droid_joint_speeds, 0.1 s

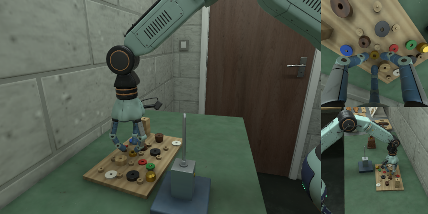R joints -27 42 81 -4 51 -84, 511 265 907, -1 -1 -100, -39 92 0, 33, tips 0 -24 147, 21 12 147, -21 12 147. Torso joints 285. Base. Camera 133 633 1190, 56 -77 -30, -82 -58 -2

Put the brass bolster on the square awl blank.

[0.01, 0.12, -0.03, 0.00, -0.09, 0.00, 0.77, 0.000, 0.000, 0.000, 0.000, 0.000, 0.000, 0.000, 0.000, 0.000, 0.000, 0.000, 0.000, 0.00]
